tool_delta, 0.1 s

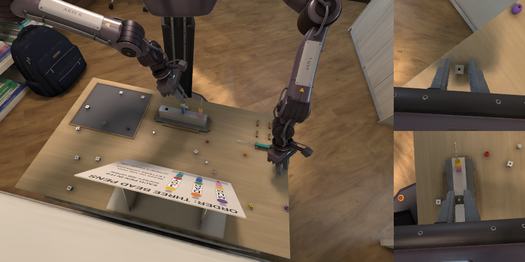R -23 570 480, 49 86 -11, -21 0 -98, 13. L 380 704 245, 29 87 -40, -81 0 -59, 28. Base. Camera 786, 5 86 50, 100 -5 0

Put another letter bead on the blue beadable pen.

R496500506500500500487 L497500504500500500500 B500500500
